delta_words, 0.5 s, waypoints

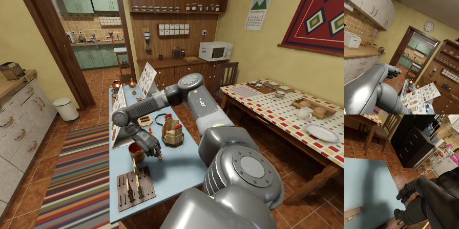R -92 515 380, 6 100 -1, 88 -6 -46, 20, tips 15 30 125, 24 64 125, 7 64 126, -10 40 66, -21 40 59. L -419 161 195, 37 28 89, 86 26 -44, 96, tips 15 12 123, 21 -106 124, 4 -106 125, -13 -107 122, -28 -104 102. Base. Head -55 37. Camera 688, 0 60 80, 100 0 0

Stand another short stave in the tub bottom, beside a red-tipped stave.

R left 33 near 70 tipaway 4 ccw 33 tipright 1 open 1t500500500i500500500m500500500r500500500l500500500 L right 0 tipaway 0 B500500500 E500500
